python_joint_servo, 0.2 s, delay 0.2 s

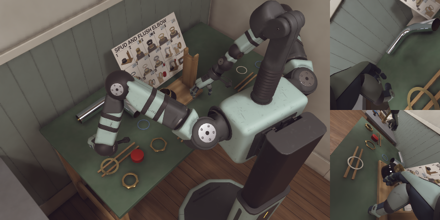R joints 115 27 33 118 4 4 -81, 417 -58 876, 0 0 -100, 34 94 0, 68, tips 13 -1 104, 20 79 106, 5 79 105, -8 34 55. L joints 127 31 -55 119 -58 26 -45, 370 486 899, 10 2 -99, -97 -21 -11, 6, tips 14 -25 89, 15 -51 90, 5 -36 61, -8 -34 55. Torso joints 754. Base. Camera -351 591 2013, 54 -31 -79, -50 -86 0
right.servo_j([2.003, 0.477, 0.579, 2.052, 0.078, 0.076, -1.422])
right.gripper.move(0.068)
right.move_thumb(0.013, -0.001, 0.104)
right.move_index(0.020, 0.079, 0.106)
right.move_middle(0.005, 0.079, 0.105)
right.move_ring(-0.008, 0.034, 0.055)
left.servo_j([2.214, 0.538, -0.958, 2.071, -1.014, 0.458, -0.791])
left.gripper.move(0.006)
left.move_thumb(0.014, -0.025, 0.089)
left.move_index(0.015, -0.051, 0.090)
left.move_middle(0.005, -0.036, 0.061)
left.move_ring(-0.008, -0.034, 0.055)
torso.move(0.754)
base.move(0.000, 0.000, 0.000)

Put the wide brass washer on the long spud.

right.move_index(0.020, 0.078, 0.106)
left.servo_j([2.035, 0.646, -0.757, 1.959, -0.944, 0.590, -0.775])
left.gripper.move(0.009)
left.move_thumb(0.014, -0.024, 0.090)
left.move_index(0.014, -0.055, 0.092)
left.move_middle(0.005, -0.037, 0.061)
left.move_ring(-0.008, -0.034, 0.056)
